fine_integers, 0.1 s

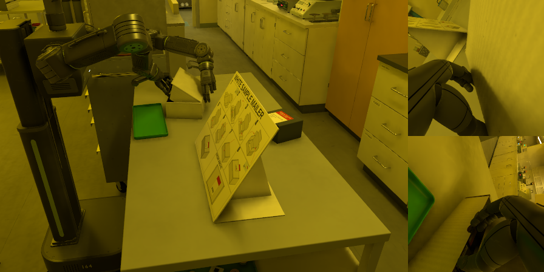R 451 6 83, 51 -7 -85, 18 98 3, 45, tips 11 10 105, 19 68 105, 6 68 105, -8 33 55, -18 33 50. L 615 -21 56, 13 -9 -99, 18 98 -7, 59, tips 12 -4 105, 19 -76 106, 5 -76 105, -8 -34 53, -18 -33 48. Base. Camera 404 -1365 621, 12 86 -49, 99 -15 -2
45107,556,8291,2401,25853,-261,4488,1144,1034,10482,1945,6785,10542,559,6778,10517,-823,3341,5545,-1807,3291,4971,61528,-2121,5638,2582,29939,-1245,5936,1175,-404,10498,1948,-7585,10569,503,-7615,10530,-849,-3430,5300,-1761,-3306,4787,0,0,0

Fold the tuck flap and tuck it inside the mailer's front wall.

45129,511,8225,2498,25940,-210,4404,1344,1134,10382,1944,6790,10543,516,6667,10516,-835,3361,5527,-1798,3289,4959,61714,-2010,8650,2571,29923,-1254,6055,1231,-339,10495,1969,-7619,10566,500,-7600,10531,-858,-3453,5328,-1727,-3295,4819,-3,-6,1
